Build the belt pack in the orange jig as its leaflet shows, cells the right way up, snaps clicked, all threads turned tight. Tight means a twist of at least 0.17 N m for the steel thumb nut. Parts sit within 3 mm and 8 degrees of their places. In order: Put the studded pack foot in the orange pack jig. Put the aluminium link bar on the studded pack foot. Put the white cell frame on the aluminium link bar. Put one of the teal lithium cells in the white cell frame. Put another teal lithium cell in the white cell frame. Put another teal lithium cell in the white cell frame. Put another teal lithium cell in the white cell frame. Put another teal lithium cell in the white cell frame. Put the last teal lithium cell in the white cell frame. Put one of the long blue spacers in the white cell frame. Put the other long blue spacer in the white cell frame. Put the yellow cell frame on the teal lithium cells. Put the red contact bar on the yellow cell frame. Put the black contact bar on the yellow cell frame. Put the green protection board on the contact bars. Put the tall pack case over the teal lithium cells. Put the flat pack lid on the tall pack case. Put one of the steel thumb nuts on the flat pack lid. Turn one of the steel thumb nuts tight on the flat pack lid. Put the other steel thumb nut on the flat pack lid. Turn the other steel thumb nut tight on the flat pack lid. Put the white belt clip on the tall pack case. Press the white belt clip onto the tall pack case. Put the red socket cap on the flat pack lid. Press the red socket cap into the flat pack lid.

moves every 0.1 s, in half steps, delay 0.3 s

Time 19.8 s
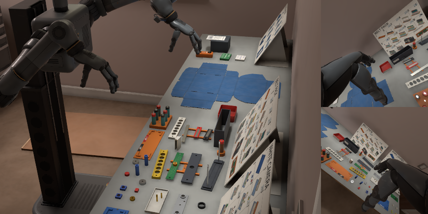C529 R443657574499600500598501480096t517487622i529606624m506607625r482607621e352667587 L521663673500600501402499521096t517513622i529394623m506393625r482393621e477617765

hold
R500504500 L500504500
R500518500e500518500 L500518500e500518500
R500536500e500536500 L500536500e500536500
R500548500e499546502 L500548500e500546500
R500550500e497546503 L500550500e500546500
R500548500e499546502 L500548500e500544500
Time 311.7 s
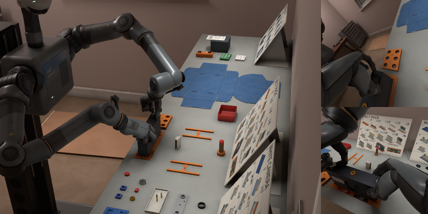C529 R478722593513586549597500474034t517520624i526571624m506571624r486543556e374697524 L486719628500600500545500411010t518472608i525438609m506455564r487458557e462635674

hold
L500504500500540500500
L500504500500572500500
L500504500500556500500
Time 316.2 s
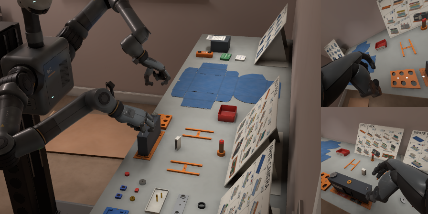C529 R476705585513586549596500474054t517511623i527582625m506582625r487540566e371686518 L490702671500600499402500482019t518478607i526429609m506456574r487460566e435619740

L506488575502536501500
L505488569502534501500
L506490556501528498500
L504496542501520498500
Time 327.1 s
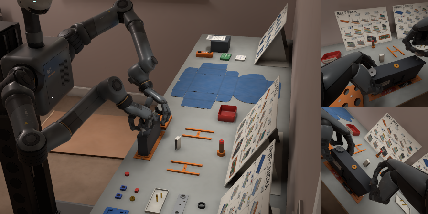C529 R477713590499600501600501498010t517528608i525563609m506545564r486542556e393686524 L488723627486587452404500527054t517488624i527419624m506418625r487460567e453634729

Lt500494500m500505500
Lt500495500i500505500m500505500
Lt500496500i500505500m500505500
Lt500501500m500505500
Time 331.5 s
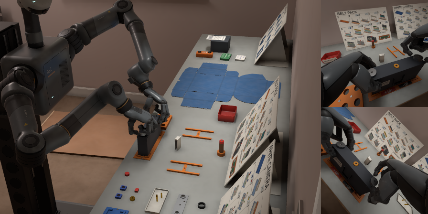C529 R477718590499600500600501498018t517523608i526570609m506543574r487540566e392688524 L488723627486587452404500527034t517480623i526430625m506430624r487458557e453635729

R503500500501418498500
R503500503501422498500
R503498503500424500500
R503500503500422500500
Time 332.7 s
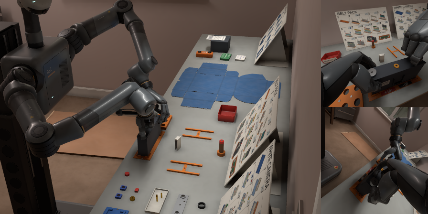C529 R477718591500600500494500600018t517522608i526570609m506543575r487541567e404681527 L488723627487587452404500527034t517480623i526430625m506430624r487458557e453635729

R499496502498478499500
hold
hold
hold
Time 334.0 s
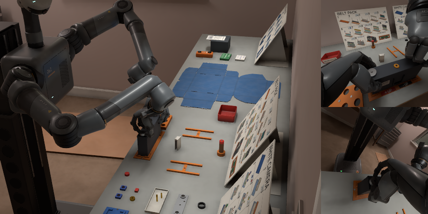C529 R477718592499600500435500576012t517526608i526565609m506543575r487541567e418680538 L488723627486587452404500527034t517480623i526430625m506430624r487458557e453635729

R501502498500506500500t501501499i500496498m500500499r500500499
R503502497500546500500t500504498i499492497m500500497r500500497
R504500495500588500500t501506498i500491497e439504448
R502500494500608500500t501506498m500500497r500500497
R502500494500610500500t501506498m500500497r500500497
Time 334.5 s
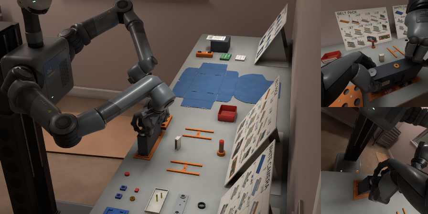C529 R477718592499600500436500577010t517527607i525564609m506543574r487541566e418680538 L488723627486587452404500527034t517480623i526430625m506430624r487458557e454635729

R502500494501604498500m500500497
R502500494501598498500m500500497r500500497
R501500493501592498500m500500497
R499500494501586498500m500500497r500500497
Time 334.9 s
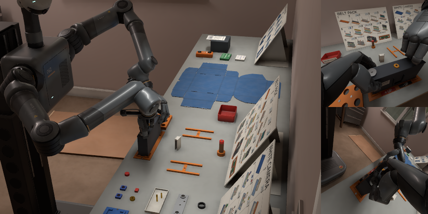C529 R478718591499600499502501600008t517528607i525562609m506543570r487541562e404681527 L488723627486587452404500527034t517480623i526430625m506430624r487458557e453635729

R500500497501584498500
R500500497500584500500i499492496m500500497r500501498
R500500497500586500500
R500500497498588499500
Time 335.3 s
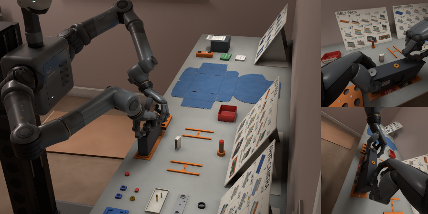C529 R478718590499600500565501576008t517529607i525562609m506544567r487541559e391679520 L488723627486587452404500527034t517480623i526430625m506430624r487458557e454635729

R497500497498596499500t502506498m500501499r500501499
R498500499500604500500
R498500499500608500500
R497500500500604500500t501505498i499494497e575536559 Lt502468491r500499499
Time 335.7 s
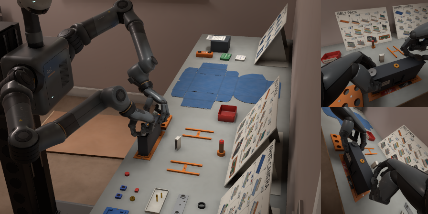C529 R477718590499600500597501523008t517529607i525562609m506544564r487542557e389683521 L488723627486587452404500527034t517480623i526430625m506430624r487458557e454635729

R499500502498566499500t501502499i500498499
R502500501497524500500t500499500i500501500
R501500498499504502500i500502500
Rt500498500i500502500
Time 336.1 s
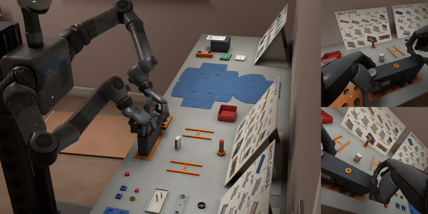C529 R476718589499600501586501449009t517528607i525562609m506544563r486542557e402692531 L488723627486587452404500527034t517480623i526430625m506430624r487458557e453635729

Rt500497500i500503500
Rt501494500i501506500m500499502r500499502
Rt501494500m500500506r500499505
Rt501497500m500499508r500499505
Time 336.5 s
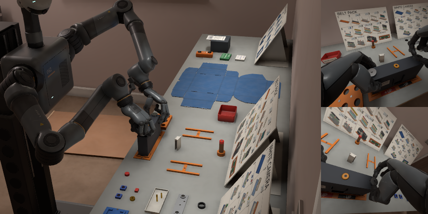C529 R476718589500600500580500440011t516527608i526564609m506545563r486542557e404693533 L488723627486587452404500527034t516480624i526430625m506430624r486457556e453635729

Rt500501500m500499507r500499506
Rt500502500m500500506r500499505
R500498500r500499504
R502498501500492500500
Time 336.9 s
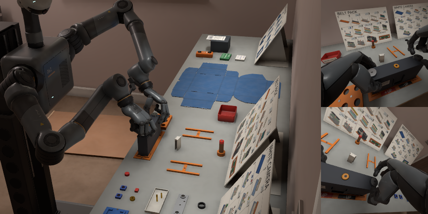C529 R477718589500600500580500440020t517521608i526570609m506544569r487541561e405693533 L488723627486587452404500527034t516481624i526430625m506430624r486457556e453634729

R503498500500454500500r500500501
R504500498502414501500
R503500497502394501500
R503500500500392500500e437452454
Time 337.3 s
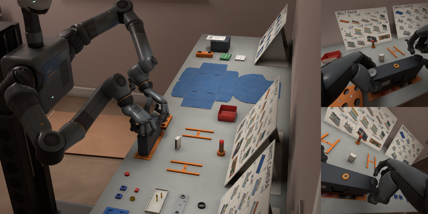C529 R477718590500600500581500442018t517522608i526570609m506544574r487540566e404693533 L488723627486587452404500527034t516481624i526430625m506430624r486457556e453634729

R503498503501400498500
R504498501501406498500
R504498501501412498500
R504498501503416500500
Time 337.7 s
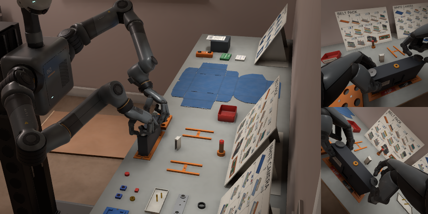C529 R477718589498600499600502498018t517523608i526570609m506544574r487540566e392685523 L488723627486587452404500527034t516481624i526430625m506430624r486457556e453634729

R503500503502416501500
R503498503502416501500
R502498504500412500500
R499500504500408500500
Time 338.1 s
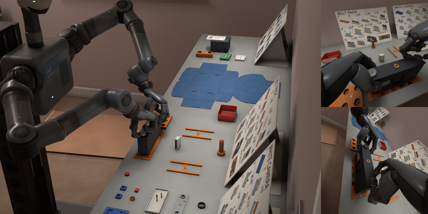C529 R478718590499600499574501567018t517523608i526570609m506544574r487540566e390677520 L488723627486587452404500527034t516481624i526430625m506430624r486457556e454634729

R499500504502400501500
R499500504502392501500
R499502504500388500500
R497502503499396502500
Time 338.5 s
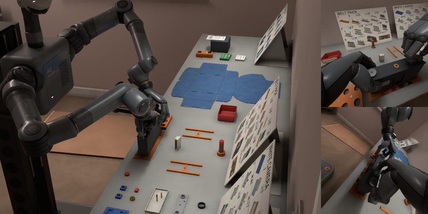C529 R478718591500600499519501598018t517523608i526570609m506544574r487540566e400678524 L488723627486587452404500527034t516481624i526430625m506430624r486457556e454634729

R499500502499434502500
R500500500497474500500
hold
hold
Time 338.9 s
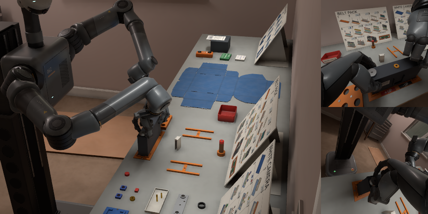C529 R478718592499600501444499583018t517523608i526570609m506544574r487540566e416679536 L488723627486587452404500527034t516481624i526430625m506430624r486457556e454634729

hold
hold
R500502500t500505500i499495500
hold
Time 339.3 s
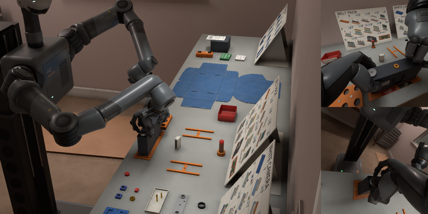C529 R478718592499600500435500576018t517523608i526570609m506544574r487540566e419678538 L488723627486587452404500527034t516481624i526430625m506430624r486457556e454634729

R500502500i499495500
R500502500i499495500 Lt504468490i499516495
Rt500501500i500499500
Rt500498500i500499499
Rt501501499i500496498m500500499r500500499
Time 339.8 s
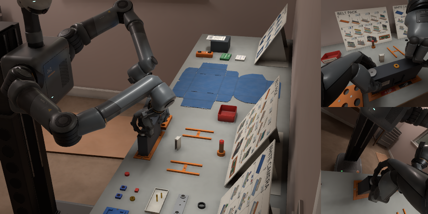C529 R477718592499600499435500576011t517527608i526565609m506544574r487540566e418678538 L488723627486587452404500527034t516481624i526430625m506430624r486457556e454634729

R501502498500508500500t501504498i500493497m500500497r500500497
R501502498500546500500
R504500495500588500500t501503499i500496498m500500497r500500497
R504500493501608498500i500495498m500500497r500500497e420500437
R502500494501610498500t501504499m500500497r500500497e417490440
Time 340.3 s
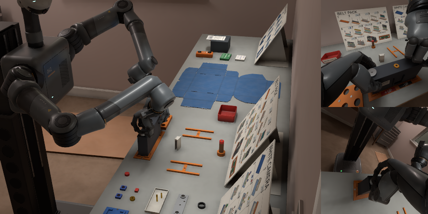C529 R477718592499600499436500577010t517527607i525563609m506544573r487540565e418679538 L488723627486587452404500527034t517480623i526430624m506430624r486457556e454634729

R502500494501604498500i499494497m500500497r500500497
R501500496501598498500t500506498i499491497m500500497r500500497
R501498496501592498500m500500497
R501498496501586498500m500500497r500501498
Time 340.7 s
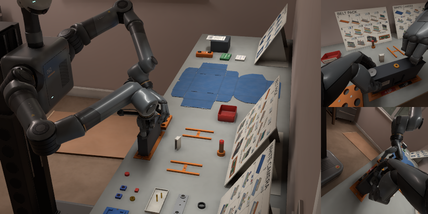C529 R478718591499600499512501599009t518528607i525563608m506544569r487540561e403679526 L488723627486587452404500527034t517480623i526430624m506430624r486457556e453634729

R501500496500584500500m500500497
R498500496500584500500
R498500496501586498500m500501499r500501499
R500500497501590498500
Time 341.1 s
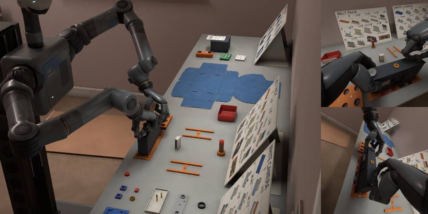C529 R478718590499600499571501571009t517528607i525562609m506544565r487541558e391676520 L488723627486587452404500527034t517480623i526430624m506430624r486457556e453635729

R498500499500596500500
R498500499500602500500
R498500499500608500500
R497500500498606499500t502505498i500494497r500501500
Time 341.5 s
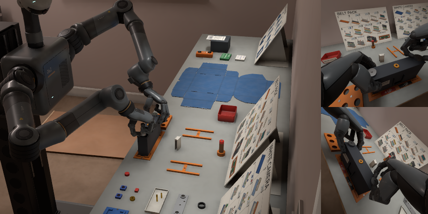C529 R477718590499600500597501523009t516528607i525562609m506545564r487542557e389680520 L488723627486587452404500527034t517480623i526430624m506430624r486457556e453635729

R498500499497568500500t501502499i500498499
R500500500t500499500i500501500r500499500
Rt500498500i500501500r500499500
R501500498500500500500t500498500i500502500
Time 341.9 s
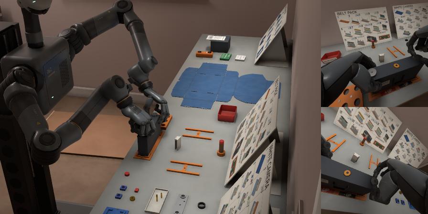C529 R476718590500600500582500443009t516528607i525562609m506545564r486542557e402690530 L488723627486587452404500527034t517480623i526430624m506430624r486457556e453635729

Rt500497500i500502500
Rt500494501i501507499m500500502r500500502
Rt501494501i501506500m500499505r500499505
Rt501498500i500504500m500500506r500498506
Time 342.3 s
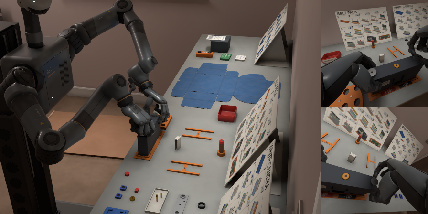C529 R476718589500600500580500439012t516526608i525564609m506545564r487542557e405692532 L488723627486587452404500527034t517480623i526430624m506430624r486457556e453635729

Rt501501499m500500506r500499506
Rm500500506r500500505
hold
R502498501500492500500r500500502
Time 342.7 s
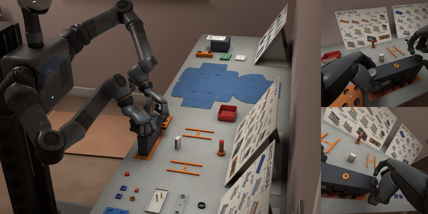C529 R476718589500600500580500440020t517521608i526570609m506544569r487540562e405692532 L488723627486587452404500527034t517480623i526430624m506430624r486457556e453635729

R503498500500454500500m500500501
R504500498500412500500m500500501e436460445
R503500497500394500500
R503498500502394501500
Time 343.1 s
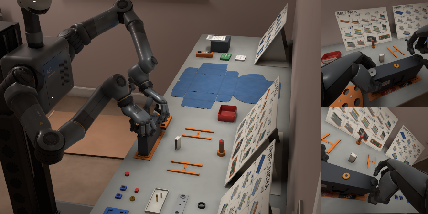C529 R477718590499600500583500445019t517522607i526570609m506544574r487540566e405691532 L488723627486587452404500527034t517480623i526430624m506430624r486457556e453635729

R503498503502400501500
R503500503501406498500
R503500503503412500500
R504498501503414500500
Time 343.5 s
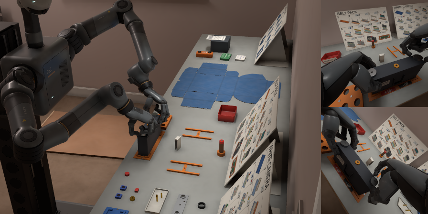C529 R477718590498600499599502516018t517522607i526570609m506544575r487540566e392683522 L488723627486587452404500527034t517480623i526430624m506430624r486457556e453635729

R503498503503416500500
R502500504502416501500
R502500504500412500500
R500500503500406500500
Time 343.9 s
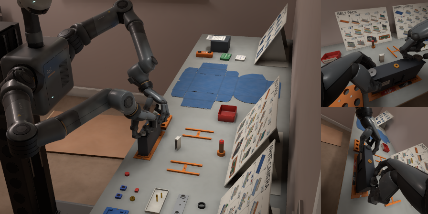C529 R478718590499600499574501567018t517522607i526570609m506544575r487540566e390676519 L488723627486587452404500527034t517480623i526430624m506430624r486457556e453635729

R499500504500400500500
R499500504500394500500
R499502504499390502500
R497500503499394502500
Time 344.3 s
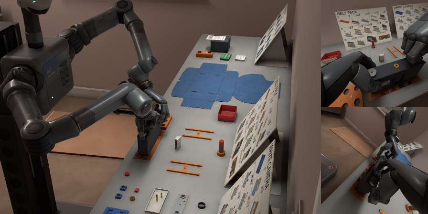C529 R478718591500600500509500600019t517522607i526570609m506544575r487540566e400677524 L488723627486587452404500527034t517480623i526430624m506430624r486457556e453635729

R497500503499432502500
hold
hold
hold
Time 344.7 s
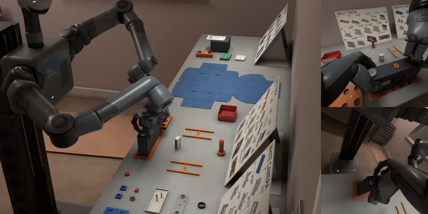C529 R478718592500600501438499579019t517522607i526570609m506544575r487540566e416678535 L488723627486587452404500527034t517481623i526430624m506430624r486457556e453634729

hold
hold
Lt502468491
hold
